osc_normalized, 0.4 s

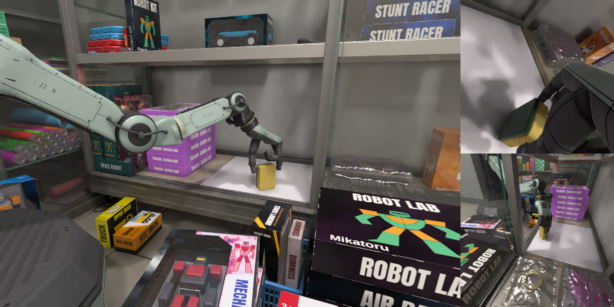R 841 163 295, -1 -14 -99, 100 -9 0, 53, tips 19 7 148, 20 106 150, 8 52 89, -14 49 79. Camera 368 -598 613, 38 88 -29, 92 -40 0

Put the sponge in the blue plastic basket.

[0.002, 0.017, -0.003, 0.000, 0.000, 0.000, 0.38, -0.001, 0.089, -0.002, 0.000, -0.075, 0.000, 0.000, 0.000, 0.000, 0.000, 0.000, 0.000]
